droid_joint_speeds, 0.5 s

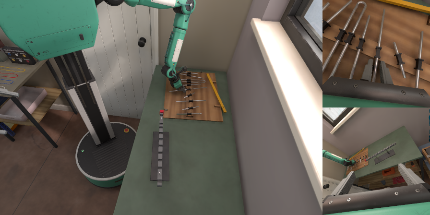R joints -16 37 23 142 -86 78 -10, 363 -234 471, 33 82 -47, 74 -53 -41, 110. L joints 1 75 -78 99 -4 -55 -25, 202 606 35, 21 52 -83, 93 -37 0, 18. Torso joints 928. Base. Camera 911 -9 908, -56 34 -76, 51 86 1

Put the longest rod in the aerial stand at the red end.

[0.00, 0.00, 0.00, 0.00, 0.00, 0.00, 0.00, 0.00, 0.00, 0.00, 0.00, 0.00, 0.00, 0.00, 0.00, 1.00, 0.000, 0.000, 0.000, 0.000]
